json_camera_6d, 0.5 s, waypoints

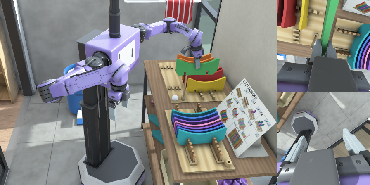R -88 81 1288, -3 81 59, -46 51 -73, 94. L 375 -174 1857, 17 78 60, 12 59 -80, 15. Base. Camera 1244, 4 -81 -59
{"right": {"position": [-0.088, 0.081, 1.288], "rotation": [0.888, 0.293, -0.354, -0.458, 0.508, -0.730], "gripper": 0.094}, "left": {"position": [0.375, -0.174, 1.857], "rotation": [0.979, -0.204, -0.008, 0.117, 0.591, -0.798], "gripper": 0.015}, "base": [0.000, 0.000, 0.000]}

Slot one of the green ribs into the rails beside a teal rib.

{"right": {"position": [-0.088, 0.081, 1.288], "rotation": [0.888, 0.293, -0.355, -0.459, 0.508, -0.729], "gripper": 0.094}, "left": {"position": [0.345, 0.020, 1.786], "rotation": [0.979, -0.205, -0.008, 0.116, 0.588, -0.800], "gripper": 0.006}, "base": [0.000, 0.000, 0.000]}
